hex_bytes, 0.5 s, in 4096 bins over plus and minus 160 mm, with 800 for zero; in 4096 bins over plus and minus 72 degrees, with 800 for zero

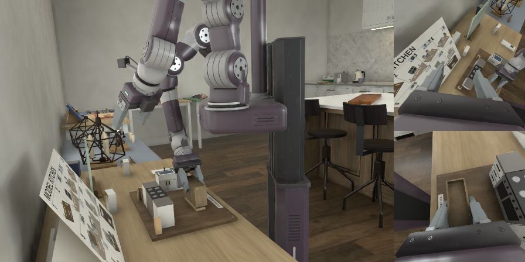R -30 396 1042, 26 71 -66, -93 0 -37, 46. L -191 121 839, -48 75 46, 69 0 73, 71. Base. Camera 1276, -1 19 98, 100 5 0

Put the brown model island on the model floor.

7848068658087F97FD9D68008008008008008003E3800800800
